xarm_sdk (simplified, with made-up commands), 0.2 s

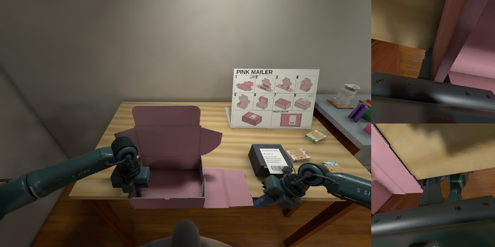R 366 -255 -9, -2 51 -86, -26 -83 -49, 0. L 381 171 17, -16 -1 -99, 0 -100 1, 9. Base. Head 0 40. Camera 112 -1 574, 77 0 -64, 0 -100 0
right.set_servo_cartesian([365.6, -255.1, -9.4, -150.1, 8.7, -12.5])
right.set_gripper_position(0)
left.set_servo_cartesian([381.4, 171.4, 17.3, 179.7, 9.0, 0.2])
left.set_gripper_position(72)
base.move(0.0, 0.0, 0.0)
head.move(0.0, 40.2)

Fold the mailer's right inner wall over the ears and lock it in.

right.set_servo_cartesian([366.0, -254.5, -9.5, -150.4, 8.8, -12.5])
left.set_servo_cartesian([379.6, 172.4, 6.4, 179.6, 10.0, 0.0])
left.set_gripper_position(55)
head.move(0.1, 40.1)
